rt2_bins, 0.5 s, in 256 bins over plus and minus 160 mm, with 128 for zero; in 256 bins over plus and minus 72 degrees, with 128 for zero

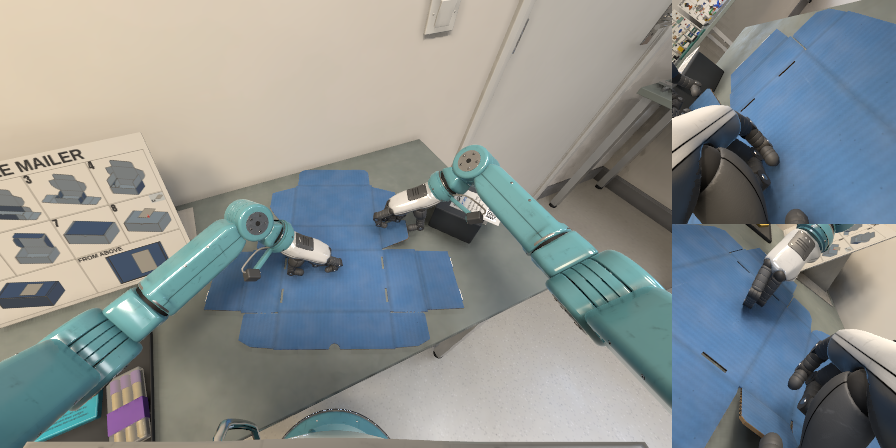R 545 -144 44, 1 9 -100, 5 99 9, 30, tips 16 16 107, 16 78 108, 6 44 74. L 451 49 -1, 1 0 -100, -10 99 0, 30, tips 16 -16 107, 16 -77 107, 6 -44 74. Base. Head 0 52. Camera 138 0 582, 62 0 -79, 0 -100 0

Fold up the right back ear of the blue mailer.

0 128 164 147 128 128 128 181 128 129 128 128 128 128 128 128 128 128 128 128 128 128 128 169 129 127 127 128 127 128 128 128 128 128 128 128 128 128
